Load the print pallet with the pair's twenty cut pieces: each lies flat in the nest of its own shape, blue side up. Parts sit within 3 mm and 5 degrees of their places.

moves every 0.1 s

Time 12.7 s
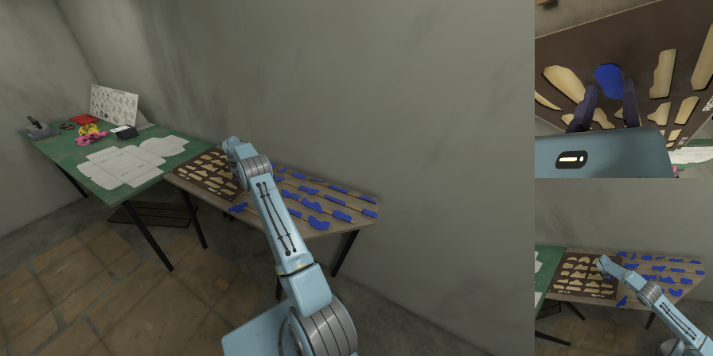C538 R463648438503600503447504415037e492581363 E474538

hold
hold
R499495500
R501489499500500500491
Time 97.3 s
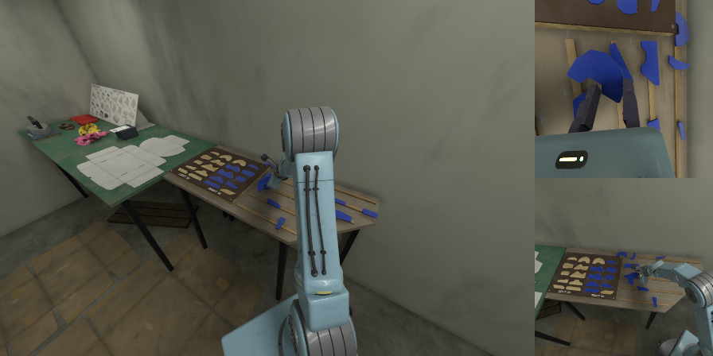C538 R506629421462573557539457581035e522536334 E474538

R463487507513454480500
R465489506515454481500
R468492505515455481500
R471494505516455482500
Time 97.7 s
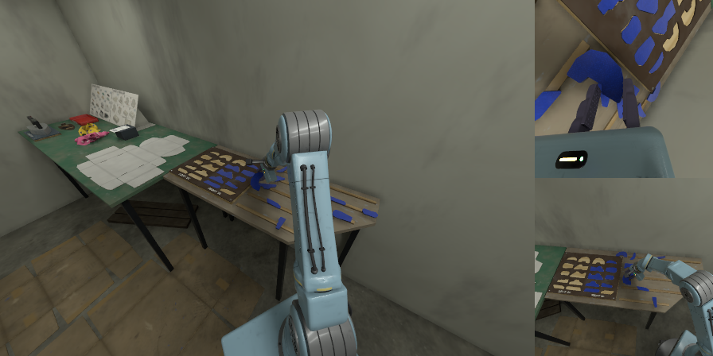C538 R489624424450577540459438567034e519539337 E474538

R472496505517455483500
R475499506518455483500
R477499506519456484500
R480501507520456484500
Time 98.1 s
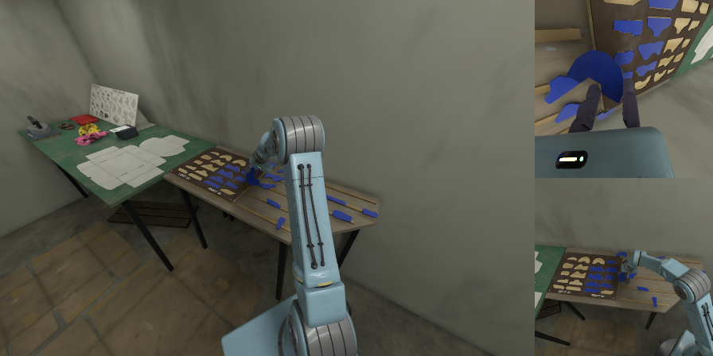C538 R479623426448581527419443514034e518544343 E474538

R482503509520457485500
R483505510520458485500
R486507512521458485500
R487507514521458485500
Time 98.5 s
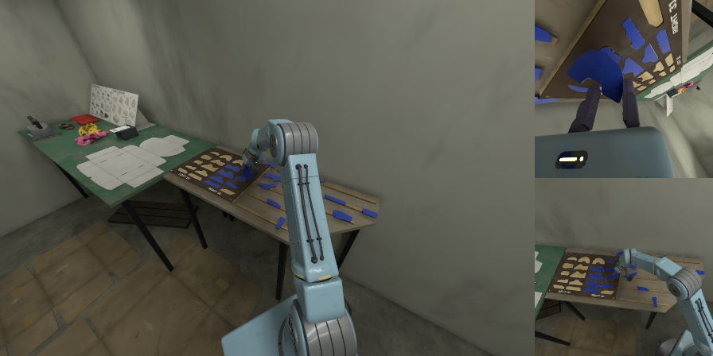C538 R471624431454586520425474439034e517550349 E474538

R489508516521459485500
R490509517521460485500
R491510519521461485500
R492511521521461484500
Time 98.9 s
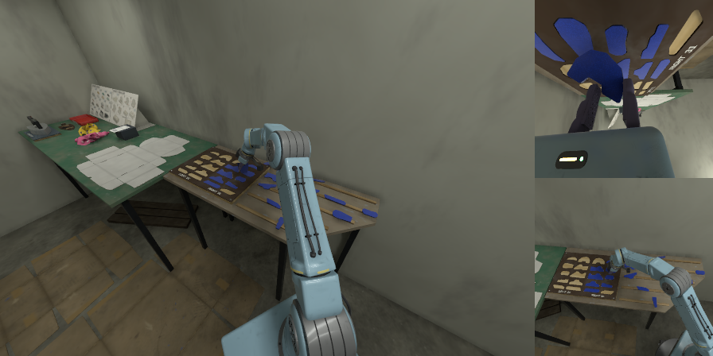C538 R467628438461590521467507406035e515558356 E474538

R494511523521462484500
R495511525522463483500
R497511526522464482500
R498509527521465481500
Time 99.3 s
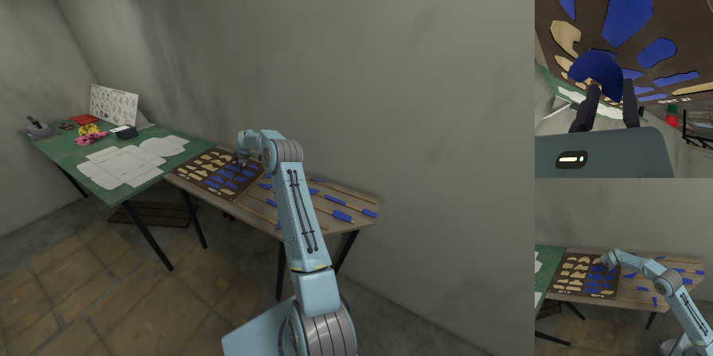C538 R464633449471590532535541416034e512567362 E474538

R500509529521467481500
R500508530521468480500
R502507530521469478500
R504506531521471477500
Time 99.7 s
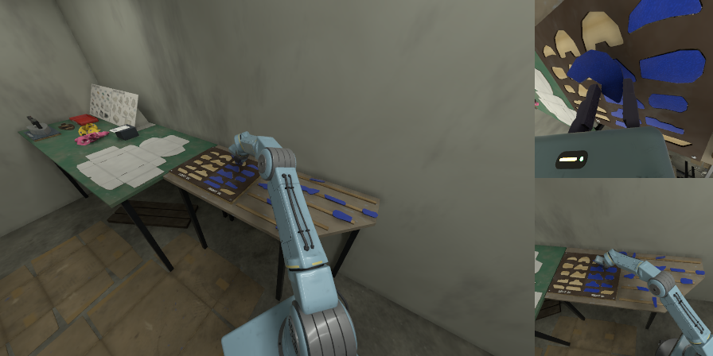C538 R464636462479586547581542458034e508576366 E474538

R506505532520473476500
R507504530518475476500
R507504526516479478500
R507505521513484482500
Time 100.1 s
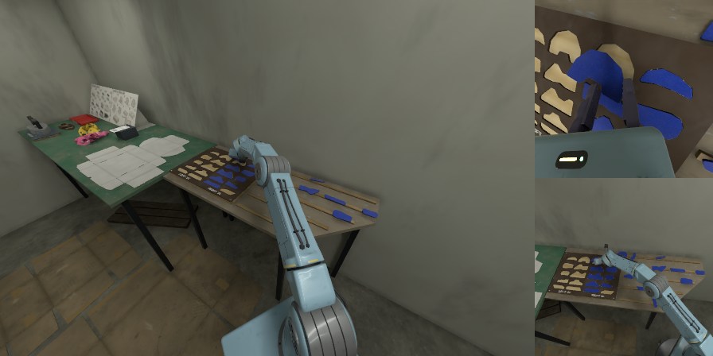C538 R466638474487578561598519497034e505585369 E474538

R506508515510489487500
R504508509506494492500
hold
hold
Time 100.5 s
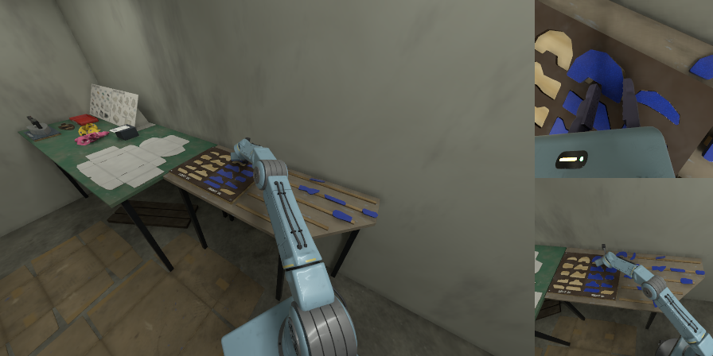C538 R468641479490572569599501512035e504588370 E474538

R500500500500500500500
hold
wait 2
R500505500
R500509500
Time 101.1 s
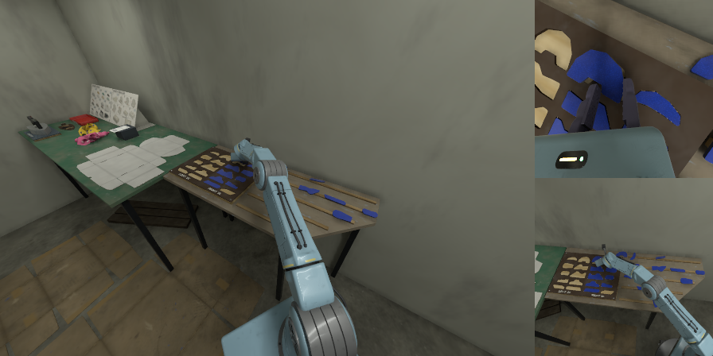C538 R468642479490572569599501512034e504589370 E474538

R500510500
R500507500
R500506500
R500505500
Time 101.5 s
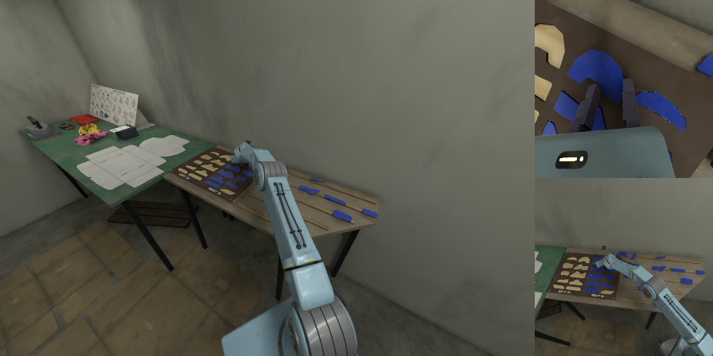C538 R468645479490572569599501512034e504590371 E474538

R500503500
R500502500
hold
hold
hold
